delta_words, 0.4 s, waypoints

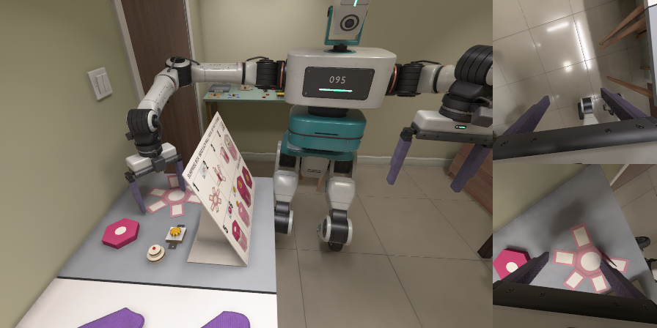R -269 491 561, 0 100 0, 70 0 71, 128. L 417 341 437, 0 100 0, -98 0 22, 128. Base. Camera 512, -1 55 84, 100 1 0

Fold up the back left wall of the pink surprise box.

R right 3 down 20 away 2 tipaway 0 close 6 L right 0 B500500500
